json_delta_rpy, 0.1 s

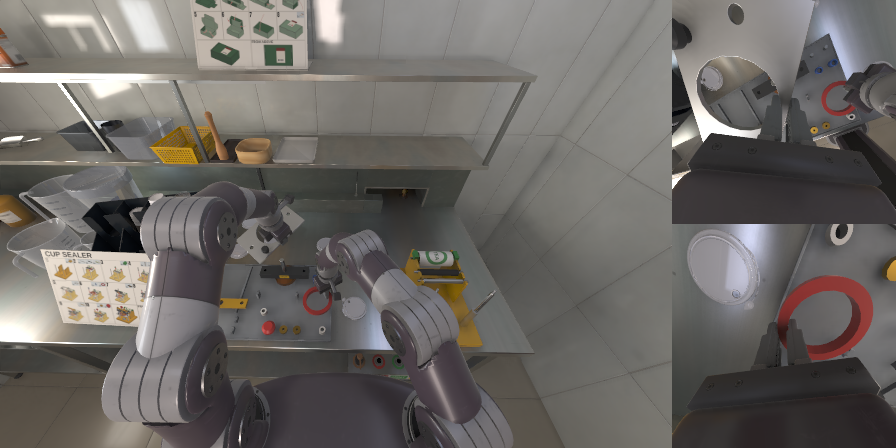R 470 32 73, 1 0 -100, -53 85 0, 14. L 537 188 313, 32 0 -95, -61 -76 -20, 12. Base. Camera 27 2 879, 72 0 -69, 0 -100 0

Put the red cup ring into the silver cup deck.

{"right": {"position": {"x": -9.1, "y": -18.8, "z": 11.3}, "rotation": {"roll": -0.2, "pitch": 0.1, "yaw": 5.3}, "grip": 0.00}, "left": {"position": {"x": -1.0, "y": -1.6, "z": -0.2}, "rotation": {"roll": 0.1, "pitch": -0.1, "yaw": -0.3}, "grip": 0.00}}
